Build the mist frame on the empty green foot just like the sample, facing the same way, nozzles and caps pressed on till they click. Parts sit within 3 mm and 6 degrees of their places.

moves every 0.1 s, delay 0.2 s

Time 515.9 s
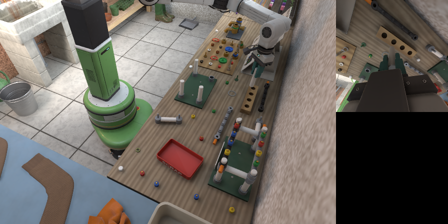C548 R608672471500600500533500406020e568610543

R457509528e487506537
R457511527e485508536
R457512527e483510536
R457512528e482509534
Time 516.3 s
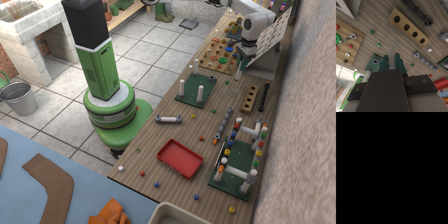C548 R591672482500600500533500406020e563611560

R459510527
R463509524
R471508518
R481505511
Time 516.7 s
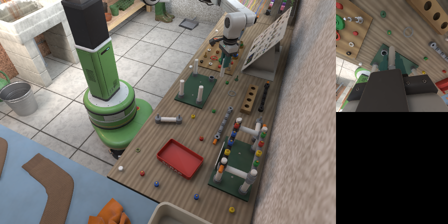C548 R573676493500600500533500406020e556615574

R490502506
R496501503
R499500501
hold
